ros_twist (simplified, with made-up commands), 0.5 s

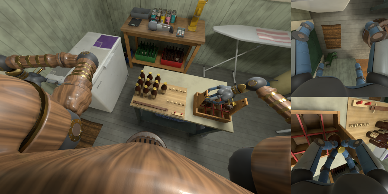R 546 -424 165, 5 43 -90, 75 59 32, 24, tips 0 -20 177, 21 0 179, 0 23 178, -21 0 178. L 333 811 236, -1 0 -100, 61 -80 0, 195, tips 0 110 179, 110 0 179, 0 -110 179, -110 0 179. Base. Camera 98 13 879, 45 9 -89, 19 -98 0

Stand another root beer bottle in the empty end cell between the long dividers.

right_twist: {linear: {x: -0.001, y: 0.000, z: 0.000}, angular: {x: 0.00, y: 0.00, z: 0.00}}
right_gripper: {position: 0.041}
right_thumb: {thumb_x: 0.000, thumb_y: -0.017, thumb_z: 0.004}
right_index: {index_x: 0.024, index_y: 0.002, index_z: 0.001}
right_middle: {middle_x: -0.001, middle_y: 0.023, middle_z: 0.003}
right_ring: {ring_x: -0.019, ring_y: 0.000, ring_z: 0.002}
left_twist: {linear: {x: 0.001, y: 0.000, z: 0.000}, angular: {x: 0.00, y: 0.00, z: 0.00}}
left_gripper: {position: 0.195}
left_thumb: {thumb_x: 0.000, thumb_y: 0.000, thumb_z: 0.000}
left_index: {index_x: 0.000, index_y: 0.000, index_z: 0.000}
left_middle: {middle_x: 0.000, middle_y: 0.000, middle_z: 0.000}
left_ring: {ring_x: 0.000, ring_y: 0.000, ring_z: 0.000}
cmd_vel: {linear: {x: 0.000, y: 0.000}, angular: {z: 0.000}}
